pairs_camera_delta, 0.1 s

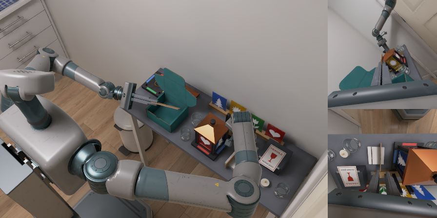R 342 145 1440, 19 39 90, -66 -63 41, 24. L -40 -30 1503, 93 25 -26, -22 97 13, 2. Base. Camera 1405, -7 -58 -81

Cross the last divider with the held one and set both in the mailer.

R: position x=+17 y=+20 z=+24 rotation rx=+0.0 ry=-3.4 rz=-5.0 | L: position x=-1 y=+0 z=+0 rotation rx=-28.0 ry=-7.1 rz=+7.6 grip=-2 | base forward=+0 left=+0 turn_left=+0.0
